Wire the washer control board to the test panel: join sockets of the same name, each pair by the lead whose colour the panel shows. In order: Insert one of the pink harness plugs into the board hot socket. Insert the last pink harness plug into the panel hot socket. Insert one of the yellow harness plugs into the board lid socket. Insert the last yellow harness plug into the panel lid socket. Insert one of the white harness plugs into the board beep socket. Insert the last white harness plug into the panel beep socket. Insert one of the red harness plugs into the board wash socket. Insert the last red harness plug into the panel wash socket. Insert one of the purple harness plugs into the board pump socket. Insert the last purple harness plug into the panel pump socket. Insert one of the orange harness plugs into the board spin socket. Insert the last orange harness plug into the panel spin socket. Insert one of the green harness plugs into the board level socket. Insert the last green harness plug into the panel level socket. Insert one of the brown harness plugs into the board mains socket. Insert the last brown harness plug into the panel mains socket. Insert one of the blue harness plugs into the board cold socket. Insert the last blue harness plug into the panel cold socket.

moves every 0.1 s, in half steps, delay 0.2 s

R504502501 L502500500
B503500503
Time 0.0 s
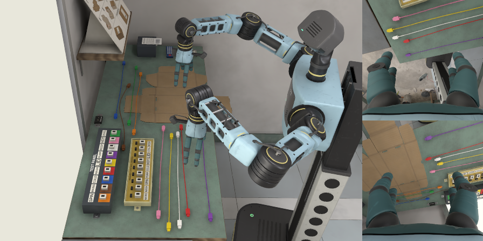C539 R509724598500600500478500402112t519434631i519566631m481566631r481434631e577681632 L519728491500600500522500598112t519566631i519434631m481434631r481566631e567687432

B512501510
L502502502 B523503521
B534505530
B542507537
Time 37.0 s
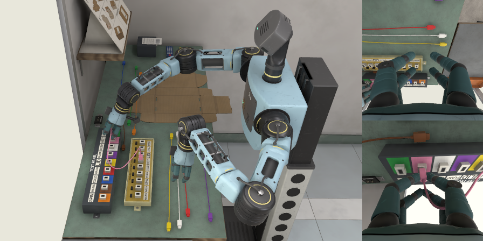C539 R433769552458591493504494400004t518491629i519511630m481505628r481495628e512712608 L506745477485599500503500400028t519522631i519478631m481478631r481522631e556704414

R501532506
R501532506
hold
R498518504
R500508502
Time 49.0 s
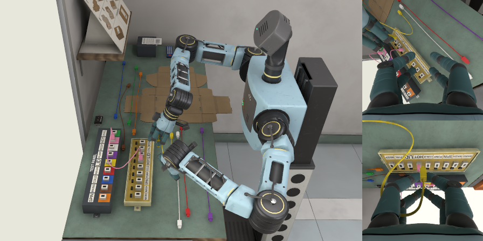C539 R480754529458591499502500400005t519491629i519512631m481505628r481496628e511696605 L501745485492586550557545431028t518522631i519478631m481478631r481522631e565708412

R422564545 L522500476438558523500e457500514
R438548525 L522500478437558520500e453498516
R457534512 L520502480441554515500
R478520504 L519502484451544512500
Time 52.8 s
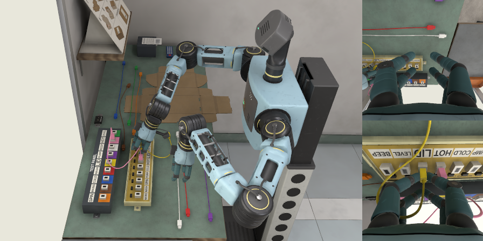C539 R464776538459591494505495400004t519491629i519512630m481505628r481496628e512707611 L506745477485599500503500400028t518522631i519478631m481478631r481522631e555709415

hold
hold
hold
Rt500527484i500459468m500468474r500532474
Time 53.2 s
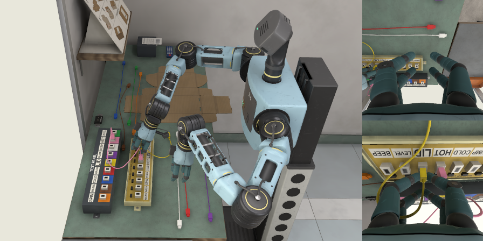C539 R464776538459591494505496400004t519491629i519512630m481505628r481496628e512707611 L506745477485599500503500400028t518522631i519478631m481478631r481522631e555709415

Rt500514493i500474485m500482489r500517489
R504498504t500498501i500497498m500504501r500495501
R508488505t500492502i500506501m500512503r500486503
R519466506t500491502i500507501m500512503r500487503
R531440505t500490501i500508500m500511502r500488502
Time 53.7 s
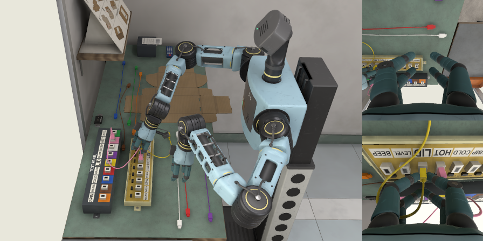C539 R464775538459591495505496400010t519488630i519514631m481509629r481492629e512707611 L506745477485599500503500400028t518522631i519478631m481478631r481522631e555709415

R543412506i500507500m500509501r500491501e506452524
R551394510i500504500e508440525
R558386515500506498500
R562396525497516494500r500499500
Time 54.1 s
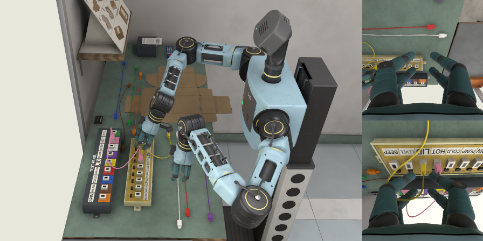C539 R468766539459591494505496400027t519479631i519521631m481520631r481480631e512703613 L506745477485599500503500400028t518522631i519478631m481478631r481522631e555709415

R562430547493538489500
R562472571488562481500
R560514595486588475500
R560544611486606473500e527522562
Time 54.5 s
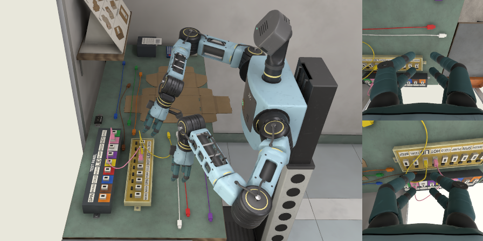C539 R478751543461592497493493400028t519478631i519522631m481522631r481478631e514695619 L506745477485599500503500400028t518522631i519478631m481478631r481522631e555709415

R559564619490618473500e532526567
R555576622492622475500e536530565
R548584612496622478500
R541590601500614482500
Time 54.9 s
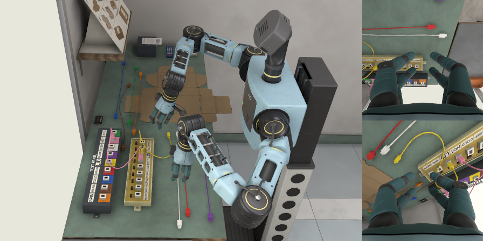C539 R488758563478597508434491425028t519478631i519522631m481522631r481478631e520698632 L506745477485599500503500400028t518522631i519478631m481478631r481522631e555709415

R529580578505594488500
R519564555505570492500
R511540531504542496500
hold
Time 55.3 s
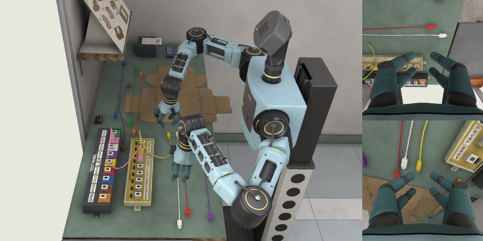C539 R493771576493598517404498471028t519478631i519522631m481522631r481478631e524704637 L506745477485599500503500400028t518522631i519478631m481478631r481522631e555709415

R505508506
hold
hold
hold
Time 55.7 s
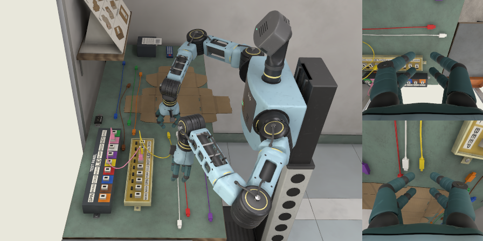C539 R494773578496598518402499480028t519478631i519522631m481522631r481478631e524706638 L506745477485599500503500400028t518522631i519478631m481478631r481522631e555709415

R502518504500502498500t500502499i500496499m500497499r500503499
R501534506500504498500t500507498i500489497m500490497r500510497
R501556510498506498500t500503499i500495499m500496499r500504499
R501568512t500507498i500490497m500489497r500510497
R503564510t500497502i500505502m500504502r500496502e502518500
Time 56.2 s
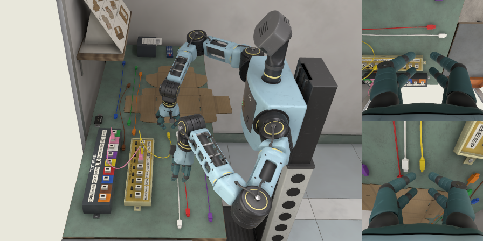C539 R494776579497598518402500481019t519482630i519517630m481518630r481483630e524707638 L506745477485599500503500400028t518522631i519478631m481478631r481522631e555709415

R501550508498502500500t500501502i500499502m500499502r500501502
R503532506t500501502i500500502m500500502r500500502
Rt500504500i500497501m500497501r500503501
R502508502t500506500i500496500m500496500r500504500
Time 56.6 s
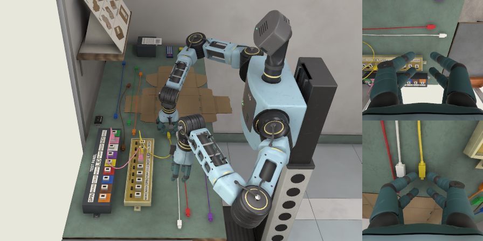C539 R494786580498598517401501483016t519483631i519515631m481516631r481484631e525710638 L506745477485599500503500400028t518522631i519478631m481478631r481522631e555709415

Rt500508497i500489496m500490496r500509496
Rt500519491i500471484m500473485r500527485
R502504502t500519490i500469482m500472484r500528484
R504492502t500516492i500472485m500480489r500520489
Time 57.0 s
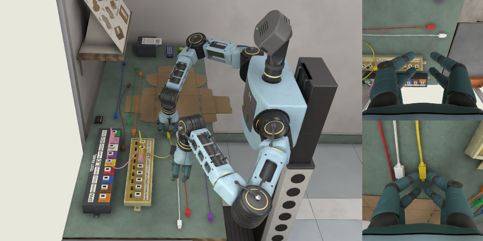C539 R494786580497599517401500484007t519489630i519512630m481506628r481494628e525710638 L506745477485599500503500400028t518522631i519478631m481478631r481522631e555709415

R504474502m500481489
R502448496496500500500t500513494i500476488m500484492r500516492
R501426484490500499500t500508497i500484493m500492496r500508496
R498418458474502498500t500505498i500488495m500496498r500504498
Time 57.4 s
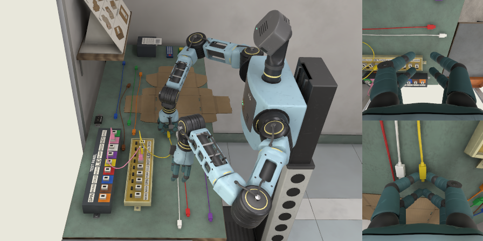C539 R494784580497599517401500484006t519490630i519511630m481505628r481495628e525710638 L506745477485599500503500400028t518522631i519478631m481478631r481522631e555709415

R500420430457502496500t500507498i500485494m500493497r500507497 L502500502500502500500
R499430400437504493500t500509497i500483493m500491496r500509496 L496488504502514500500
R497440378423506491500t500511495i500481491m500488494r500512494e509508509 L491472509504530500500
R496448364413506490500t500513494i500480490m500487493r500513493e509522507 L479446516508558499500
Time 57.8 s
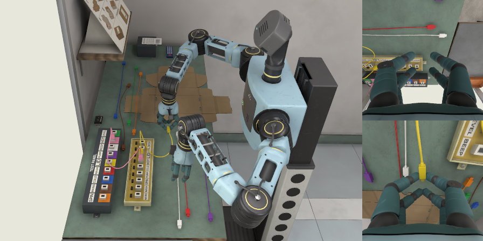C539 R494770571499600498401499485007t519488631i519511631m481506628r481494628e527707641 L506744477485599500501501400028t518522631i519478631m481478631r481522631e555709415

R495450356409508490500t500514494i500479490m500486493r500514493e506530503 L468422523512584501500
R497450354407508492500i500479489e504544496 L460402528516606505500
R495452354405508492500t500513495i500479490e501554488 L455390532519618508500
R497452352405508492500 L455390536521624514500
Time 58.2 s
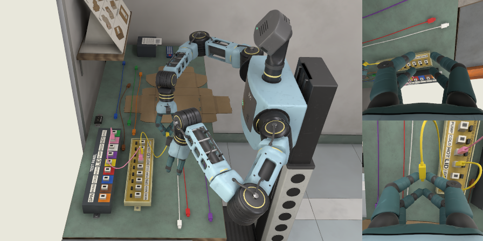C539 R493762547504588453401498489006t519489630i519511631m481505628r481494628e527711641 L501734480488599511463506407028t518522631i519478631m481478631r481522631e551707417

R497454354405508492500t500512495i500480491m500488494r500512494 L457398542524624518500
R498456358407508492500t500511495i500481491m500489494r500511494 L465422555526620524500
R496460366413508492500t500510496i500483492m500490495r500510495 L476448568527612528500
R496468390429508492500t500509496i500484492m500491496r500509496 L486476569522592526500
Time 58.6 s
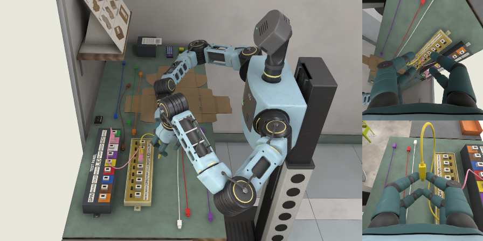C539 R493755526505560420400498492006t519489630i519511631m481505628r481494628e527718638 L495719486493596527417510444028t518522631i519478631m481478631r481522631e544706421

R497478420445508495500i500484493m500492496r500508496 L493494559518568521500
R500488452466506497500i500485493 L499502538511540513500
Rt499508497r500507497 L502504522
Ri500487494m500494497r500506497
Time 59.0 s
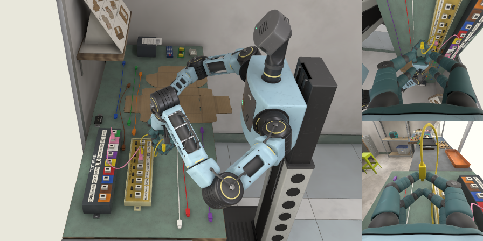C539 R492748508504524403400500496007t519489630i519511631m481506629r481494628e528736628 L492714497499591541400501493028t518522631i519478631m481478631r481522631e536708428

Rt500505499i500491497m500498500r500502500 L502502504
Rt500504499i500493498m500499500r500501500
Rm500499500r500501500
Rm500499500r500501500
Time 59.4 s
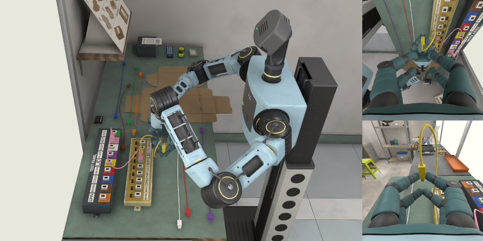C539 R492748507503521402400500497008t519488631i519512631m481507629r481493629e529738627 L492714498499591542400500496028t518522631i519478631m481478631r481522631e536708428

Rt500504499i500493498
hold
Rr500501500 L502502500
hold
Rm500499500
Ri500494498m500501500r500500499
Rt500503499i500495498r500499500
